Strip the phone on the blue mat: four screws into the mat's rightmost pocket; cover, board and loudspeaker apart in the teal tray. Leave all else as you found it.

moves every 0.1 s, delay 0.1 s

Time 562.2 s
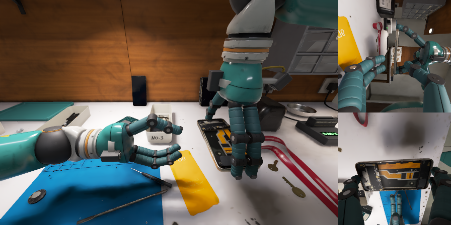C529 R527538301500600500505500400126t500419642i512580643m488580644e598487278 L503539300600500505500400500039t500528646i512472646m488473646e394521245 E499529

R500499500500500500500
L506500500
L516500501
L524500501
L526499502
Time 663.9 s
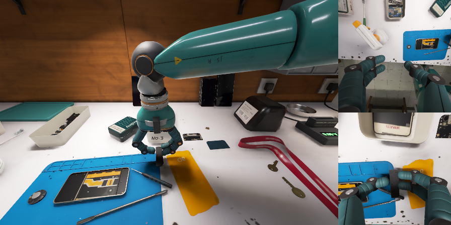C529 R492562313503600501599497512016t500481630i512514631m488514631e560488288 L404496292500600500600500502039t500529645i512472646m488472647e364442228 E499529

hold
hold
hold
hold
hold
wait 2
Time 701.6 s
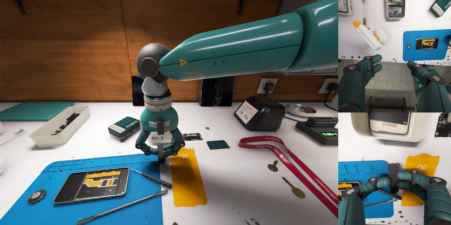C529 R494562313502600500599498513012t500483630i512513631m488513631e562489287 L404496292500600500600500502064t500541649i512460650m488460650e364442228 E499529

Lt500529495m500474496
Lt500513497i500486497m500484497
Lt500506498m500492498
Lm500497499
R501500500500502500500 L502501500500501500500t500497500i500504500m500504500
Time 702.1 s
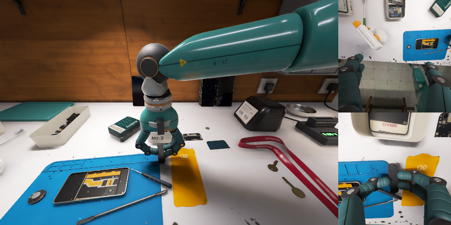C529 R494562313502600500599498513012t500483630i512513631m488513631e562489287 L404496292500600500600500502126t500574646i512426647m488426647e364442228 E499529

R505497502500508500500 L511508501500507500500t500488500i500512500m500512500
R510495504500515500500 L522515501500514500500t500488500
R514494505500518500500 L527518502500518500500t500490499i500510499m500510499
R515494505500519500500 L527518502500518500500t500493499i500510499m500510499
R517493506500519500500 L527518502500518500500t500495500i500511500m500511500
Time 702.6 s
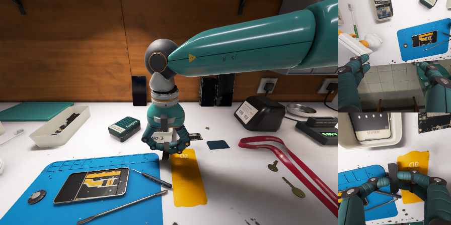C529 R499560315502600500600498491012t500483630i512513631m488513631e565489287 L413503293500600500598500481104t500561646i512440647m488440647e365445233 E499529

R519494506500519500500 L527518502500518501500t500495500i500512500m500512500
R520494507500518500500 L527518502500518500500t500494500i500512498m500512498
R521494507500518500500 L527518501500518500500t500492500i500512494m500512494
R522494507500519500500 L527518501500518500500t500492500i500513488m500513488
R523494507500519500500 L526518502500518500500t500491499i500512486m500513486
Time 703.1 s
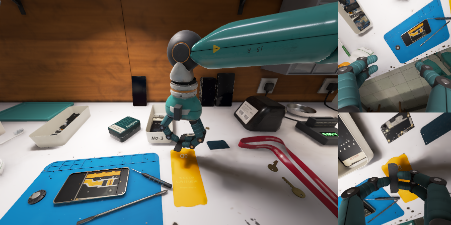C529 R509557318502600499590498457012t500483630i512513631m488513631e574487286 L427512294500600500586500449075t500552646i512459643m488459643e368453245 E499529

R523495508500519500500 L526518502500518500500t500491496i500511490m500511490
R524495508499518500500 L527518501500518500500t500491492i500510495m500510495e513512522
R524495508499518500500 L527518501500517500500t500491488i500510498m500509498
R524495508500519500500 L527518502501517500500t500488487i500506499m500506499
R523495508500519500500 L527518502501518500500t500490492i500505500m500505500
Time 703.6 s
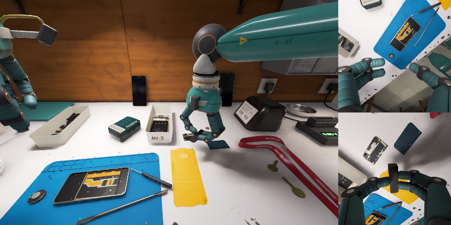C529 R522554322501600498569498428012t500483630i512513631m488513631e584486284 L442522294500600500565501424044t500537636i512476631m488476631e375461258 E499529

R523495508500518500500 L526518502500518500500t500492496i500503500
R522496508500518499500 L526518502500518500500t500494499
R521497507500519499500 L527518502500518500500t500495500
R521498507500519500500 L527517502501518500500t500496500
R520498506500518500500 L526518502501517500500t500496499i500502499m500502499
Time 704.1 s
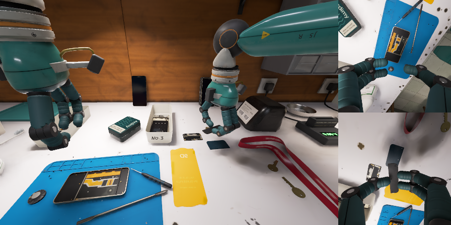C529 R534552327501600498540498408012t500483630i512513631m488513631e591485282 L457532295499600501535501406028t500525630i512480631m488479631e385470268 E499529

R518498506500519500500 L526518502500517500500t500497500i500501500m500501500
R516499506500519500500 L527518501500518500500t500499499i500501499m500502499
R514501505500518500500 L527518502501518499500t500497499i500503499m500503499
R511501504500517500500 L526518502500518499500t500499500i500499500m500499500
R507501502500511500500 L526518501500518500500i500499501
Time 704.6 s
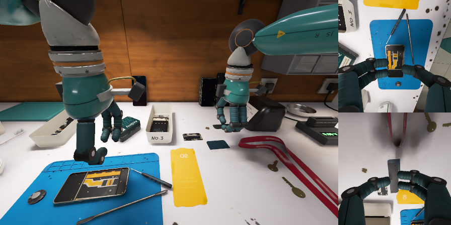C529 R543552329500600498506498400012t500483630i512513631m488513631e597484279 L471542296500600502502502400022t500521629i512482630m488482630e397477277 E499529

L527518501501518500500i500498501m500498501
L527518502501517500500
L526517502500517500500
L526518502500518500500
L525517502501517499500
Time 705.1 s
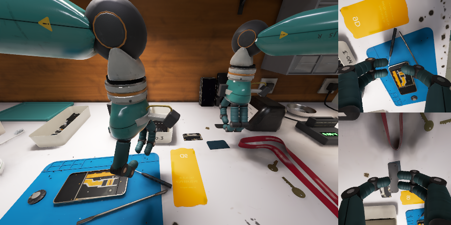C529 R544552330500600498499498400012t500483630i512513631m488513631e597485279 L486552297500600501469501405024t500521629i512480630m488480631e411483282 E499529

L516510501501510499500
L505503500500503500500
hold
hold
L499508500t500499500
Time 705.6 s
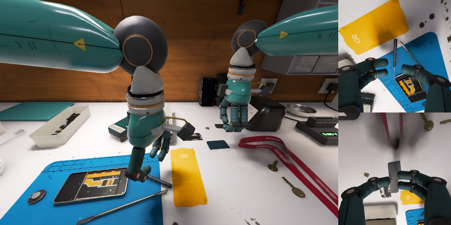C529 R544552330500600498500498400012t500483630i512513631m488513631e597485279 L491555297501600502457502410024t500521629i512480630m488480631e417486284 E499529

L498516500i500501500m500501500
L498520499500499500500
L498519500
L498515500
L499510500
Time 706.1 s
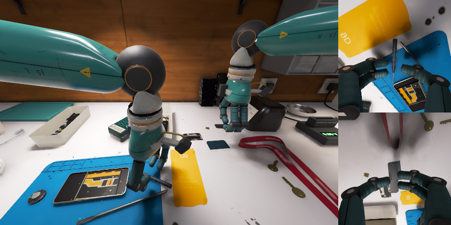C529 R544552330500600498500498400012t500483630i512513631m488513631e597485279 L490564297501600502458502409022t500520629i512481630m488481631e418490282 E499529

L500508500
L500507500
hold
hold
hold
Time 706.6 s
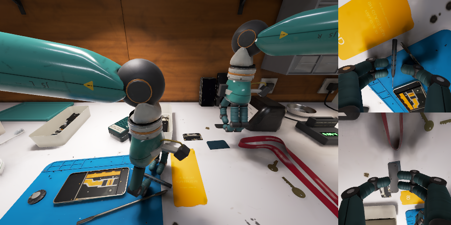C529 R544552330500600498500498400012t500483630i512513631m488513631e597485279 L490567297501600502458502409022t500520629i512481630m488481631e418492282 E499529

L500501500
L500502500
Rt500503499m500496498 L500503500
L500503500
L500504500
L500504500
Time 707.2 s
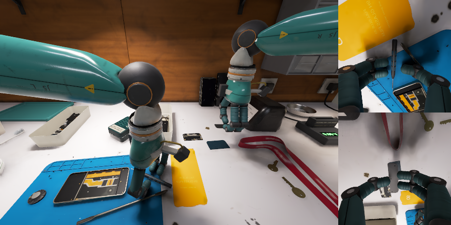C529 R544552330500600498500498400012t500483630i512512631m488512631e597485279 L490568297501600502458502409022t500520629i512481630m488481631e418492282 E499529

L500503500
L500503500
L500503500
L500500500
hold
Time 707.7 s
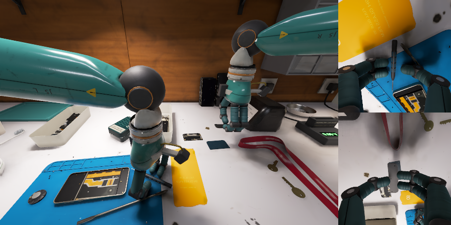C529 R544552330500600498500498400012t500483630i512512631m488512631e597485279 L490569297501600502458502409022t500520629i512481630m488481630e418493282 E499529

Lt500501501
hold
hold
hold
Lt500501501
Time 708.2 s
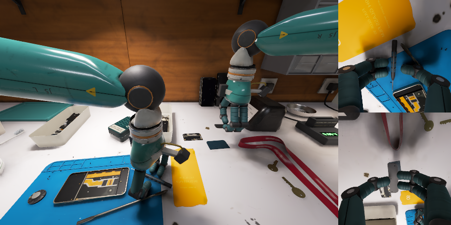C529 R544552330500600498500498400012t500483630i512512631m488512631e597485279 L490569297501600502458502409022t500520629i512481630m488481631e418493282 E499529

L500500500
L500499500t500496501i500504500m500504500
Lt500495500i500505500m500505500
Lm500505500
Lt500496499i500505500m500505500
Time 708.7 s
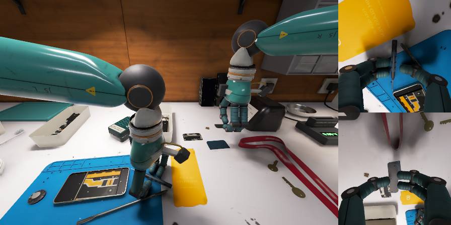C529 R544552330500600498500498400012t500483630i512512631m488512631e597485279 L490569297501600502458502409015t500517630i512485630m488484631e418493282 E499529

Lt500497500i500505500m500505500
Lt500497500i500505500m500505500
Lt500497500i500505500m500505500
Lt500496500i500505500m500505500
Lt500501500i500501500m500505500
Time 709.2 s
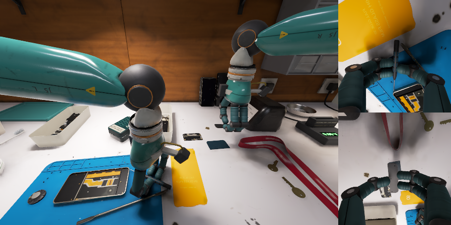C529 R544552330500600498500498400012t500483630i512512631m488512631e597485279 L490569297501600502458502409005t500512630i512491631m488491631e418493282 E499529

Rt500504498i500498499m500498499 Lt500499499i500501499m500501499
Lt500497497i500502498m500502498
Lm500501498
Lt500496498i500503499m500502498
hold
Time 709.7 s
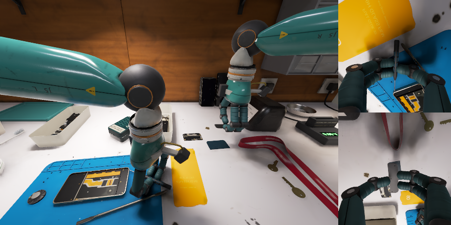C529 R544552330500600498500498400012t500483630i512512631m488512631e597485279 L490569297501600502458502409003t500512629i512492630m488492630e418493282 E499529

hold
hold
L500497500
L500492500
L500484500
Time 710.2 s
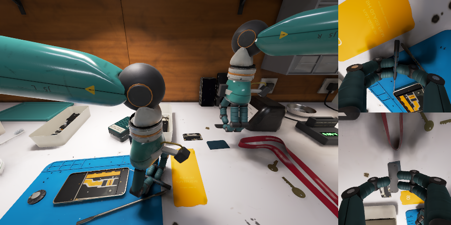C529 R544552330500600498500498400012t500483630i512512631m488512631e597485279 L490568297501600502458502409003t500512629i512492631m488492630e418493282 E499529

L500481500
L500487500
hold
L500499500
hold
L498499500
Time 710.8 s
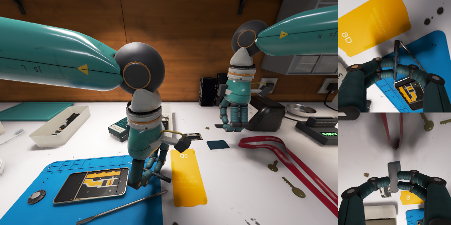C529 R544552330500600498500498400012t500483630i512512631m488512631e597485279 L490562297501600502458502409003t500512629i512492631m488492630e417489283 E499529

L487497496
L474494492
L462492489
L455492488
L451492486
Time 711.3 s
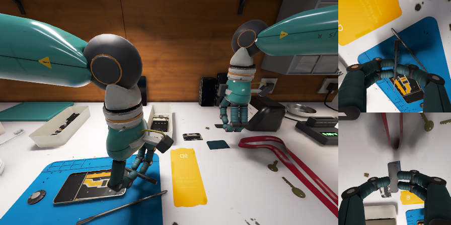C529 R544552330500600498500498400012t500483630i512512631m488512631e597485279 L480560295501600502458502409003t500512629i512492631m488492630e407486280 E499529

L448492485
L446492485
L447493485
L449494486
L453495487
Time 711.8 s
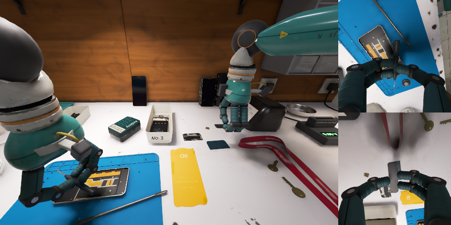C529 R544552330500600498500498400012t500483630i512512631m488512631e597485279 L452555287501600502458503409003t500512629i512492631m488492630e382477264 E499529

L460496489
L468498491
L482500495
L494500498t500497499i500503498m500502500
hold
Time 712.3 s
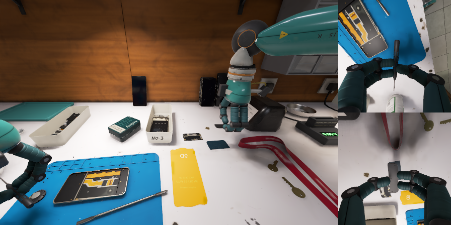C529 R544552330500600498500498400012t500483630i512512631m488512631e597485279 L433554282501600502458502409003t500512629i512492631m488492630e370468249 E499529

hold
R491500497500512500500
R481501494500523501500 Lt500496498i500505497m500503498
R473503492500527501500
R470505491500528501500 Lt500495497m500504498
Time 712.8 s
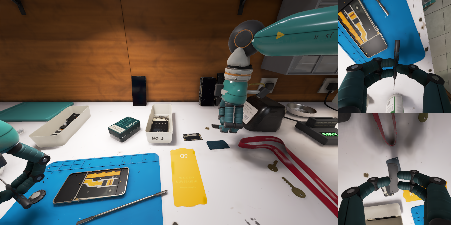C529 R540552329499600498483498402012t500483630i512512631m488512631e596486279 L433554282501600502458502409003t500512629i512492630m488492631e370468249 E499529

R466506490501528501500
R464506490501528501500
R461506489500528501500
R460507488500528501500
R459508488501528501500
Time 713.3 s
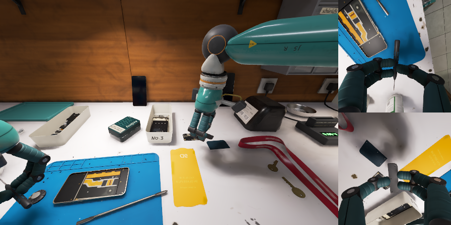C529 R522555323497600500436498423012t500483630i512512631m488512631e586492282 L433554282501600502458502409002t500512629i512492630m488492631e370468249 E499529

R458508488501528501500
R458508488501528501500
R459509488501528500500
R461509488501527500500
R462508489501527501500
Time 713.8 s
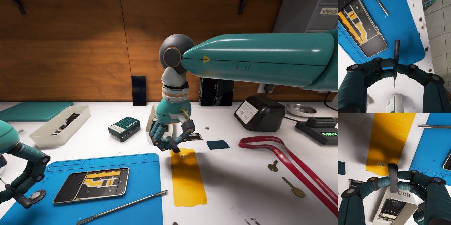C529 R499559317497600503406498466012t500483630i512512631m488512631e569499283 L433554282501600502458502409002t500512629i512492630m488492631e370468249 E499529

R465507490501528501500
R469507491501528500500t500505497m500498500
R473506493501526500500e469517487
R477505495502523501500e464537471
R487505496501517500500e470536469
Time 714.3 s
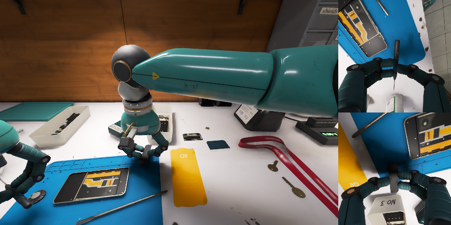C529 R481563312499600506401498516012t500484630i512513631m488513632e551506279 L433554282501600502458502409002t500512629i512492630m488492631e370468249 E499529

Re485518483
R500500500501502500500
hold
hold
R504501496499499500500 L492502498500502499500
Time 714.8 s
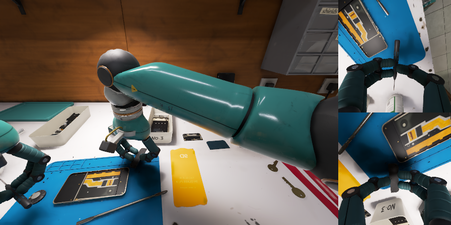C529 R478565311500600506405498531012t500484630i512513631m488513632e543515271 L433554282501600502458502409002t500512629i512492630m488492631e370468249 E499529

R510502490498497500500 L480505494500505499500
R515502486498496500500 L473507492500508500500
R516502485498496501500 L471507491500509500500
R516503485497496501500t500503498m500497498 L471506492500509500500
R515503485497496501500 L471507491500509500500
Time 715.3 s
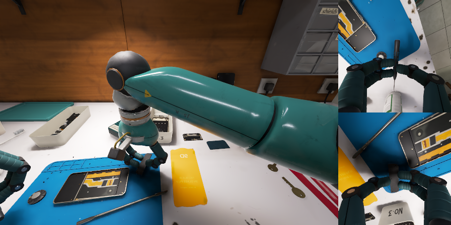C529 R483565305499600504404498527012t500484630i512513631m488513632e550519269 L423556279502600502449502414002t500512629i512492630m488492631e366464241 E499529

R511504489498497500500 L474509492500508500500
R505507495 L479513493500506500500
R501506499 L483515494500505500500
R500503501 L484516494500504500500
L488514496500503501500
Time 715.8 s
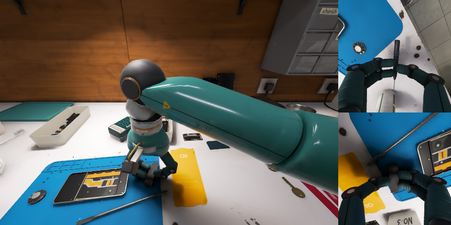C529 R488568301498600501403498523012t500484629i512513631m488513632e555522267 L410562275502600502438503422002t500512629i512492630m488492631e363461233 E499529

L495510498
L499507500
L500506500
L500505500
hold
